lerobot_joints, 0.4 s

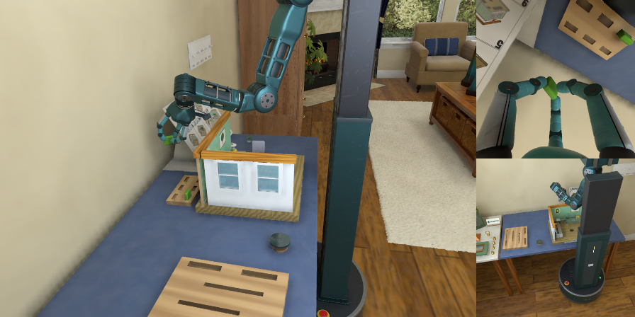R joints -37 15 98 -53 -112 -63, 487 149 189, 47 -3 -88, 2 100 -2, 25, tips 0 -26 152, 9 5 147, -23 13 153. Torso joints 788. Base. Camera -2 1139 631, 22 -87 -44, -97 -22 -5
{"j1.pos": -37.1, "j2.pos": 14.9, "j3.pos": 98.1, "j4.pos": -52.9, "j5.pos": -111.9, "j6.pos": -63.4, "grip.pos": 17, "thumb_x.pos": 0.0, "thumb_y.pos": -25.6, "thumb_z.pos": 152.2, "index_x.pos": 8.9, "index_y.pos": 5.1, "index_z.pos": 147.1, "middle_x.pos": -22.9, "middle_y.pos": 13.2, "middle_z.pos": 152.6, "t1.pos": 787.9, "forward.pos": 0.0, "left.pos": 0.0, "turn_left.pos": 0.0}

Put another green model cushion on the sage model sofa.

{"j1.pos": -50.3, "j2.pos": 0.0, "j3.pos": 127.1, "j4.pos": -67.7, "j5.pos": -110.7, "j6.pos": -89.6, "grip.pos": 7, "thumb_x.pos": 0.0, "thumb_y.pos": -14.4, "thumb_z.pos": 148.1, "index_x.pos": 9.0, "index_y.pos": 4.8, "index_z.pos": 147.2, "middle_x.pos": -7.9, "middle_y.pos": 4.8, "middle_z.pos": 146.5, "t1.pos": 787.9, "forward.pos": -0.1, "left.pos": 0.0, "turn_left.pos": 0.0}
